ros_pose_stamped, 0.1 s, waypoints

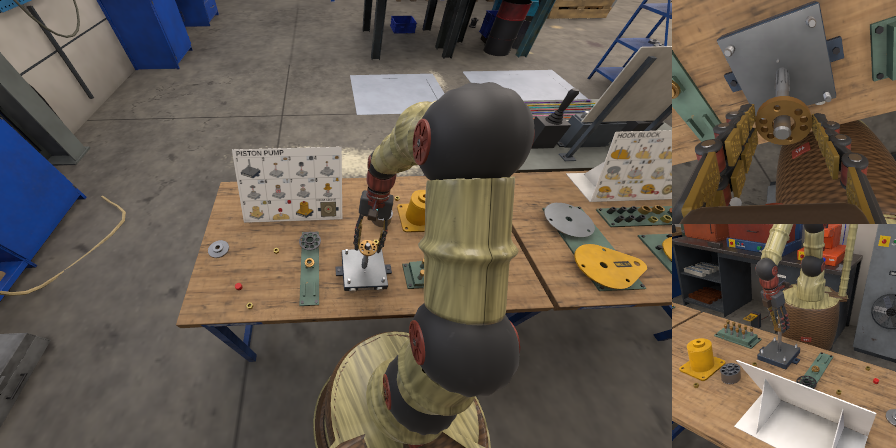R 432 -127 1020, -22 17 -96, -60 -80 0, 57. Base. Camera 44 160 1734, 56 -25 -79, -40 -92 0
pose: {position: {x: 0.4321, y: -0.1271, z: 1.0196}, orientation: {x: -0.939, y: 0.313, z: 0.132, w: 0.046}}
gripper: {position: 0.0568}
base: {forward: 0.0000, left: 0.0000, turn_left: 0.000}

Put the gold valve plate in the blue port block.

pose: {position: {x: 0.4328, y: -0.1273, z: 0.9566}, orientation: {x: -0.940, y: 0.311, z: 0.134, w: 0.047}}
gripper: {position: 0.0471}
base: {forward: 0.0006, left: -0.0004, turn_left: 0.000}
